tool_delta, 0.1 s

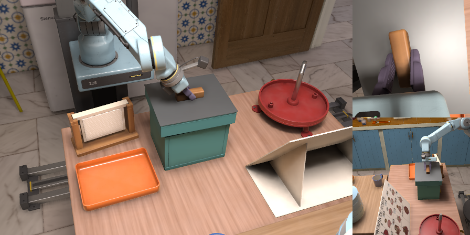R 57 654 820, 57 81 16, 29 -2 -96, 25. Base. Camera 878, 1 67 74, 100 -2 0

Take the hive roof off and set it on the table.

R507506484492500511475 B500500500
